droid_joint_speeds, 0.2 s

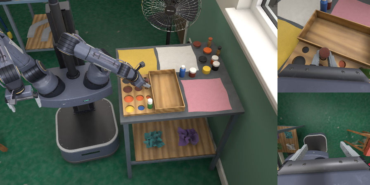R joints -11 7 7 91 -20 88 20, 396 -204 216, 0 0 -100, 0 -100 0, 110. L joints -60 55 -107 137 7 24 59, 241 433 48, -11 64 -76, 98 17 0, 23. Torso joints 381. Base. Camera 1289 149 1238, -64 14 -76, 23 97 -1

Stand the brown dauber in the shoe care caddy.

[0.00, 0.00, 0.00, 0.00, 0.00, 0.00, 0.00, 0.00, 0.09, 0.00, 0.11, 0.02, 0.03, -0.09, 0.02, 0.82, 0.000, 0.000, 0.000, 0.00]
